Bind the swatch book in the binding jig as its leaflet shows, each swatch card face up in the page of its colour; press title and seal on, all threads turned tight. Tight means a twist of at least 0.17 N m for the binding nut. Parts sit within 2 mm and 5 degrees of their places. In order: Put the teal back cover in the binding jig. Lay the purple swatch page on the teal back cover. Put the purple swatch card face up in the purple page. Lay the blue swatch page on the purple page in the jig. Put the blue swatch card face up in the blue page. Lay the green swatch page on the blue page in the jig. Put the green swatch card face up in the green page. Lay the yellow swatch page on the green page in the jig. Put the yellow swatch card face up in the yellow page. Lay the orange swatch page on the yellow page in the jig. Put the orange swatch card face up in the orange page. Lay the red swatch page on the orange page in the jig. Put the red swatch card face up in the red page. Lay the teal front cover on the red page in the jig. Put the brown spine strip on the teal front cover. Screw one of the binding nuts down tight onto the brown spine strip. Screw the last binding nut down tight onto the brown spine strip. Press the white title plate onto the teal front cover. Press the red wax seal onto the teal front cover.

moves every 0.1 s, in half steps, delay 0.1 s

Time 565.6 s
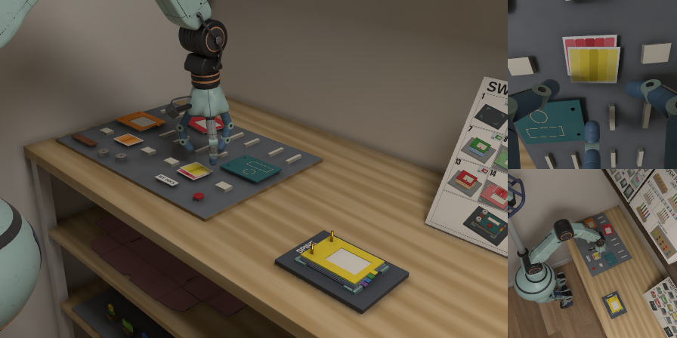C526 R479631535503600502479498598068t500452647i542525646m476514647e436502494

R500536500
R500530500
R500520500
R500512500
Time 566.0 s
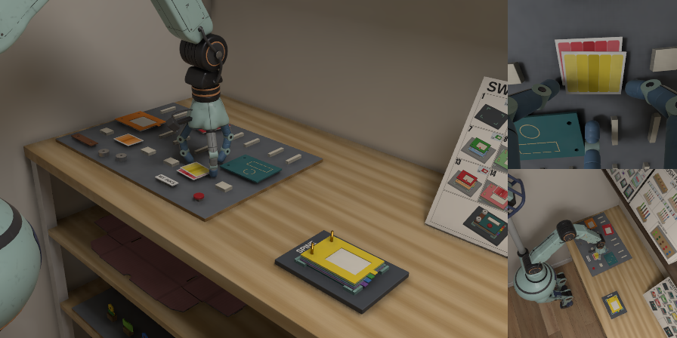C526 R479638535503600503479498598068t500452647i542525646m476514647e439506497

hold
Ri501500501
Rt500499499
hold
Ri502500502
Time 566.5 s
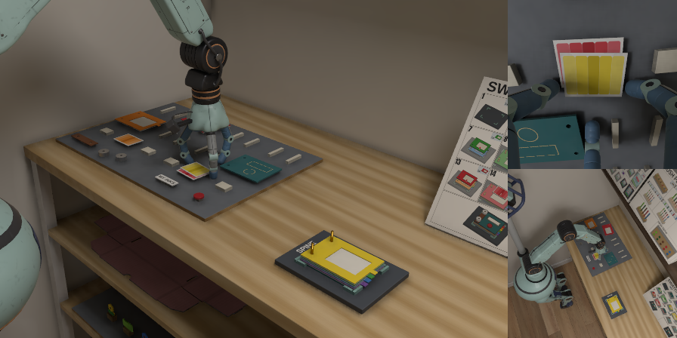C526 R479638535503600503479498598068t500451647i542524646m476514647e440506497

R500500500
hold
Rt500501500i502501500
R500502500i503501499
R500500500500500500500i503502498
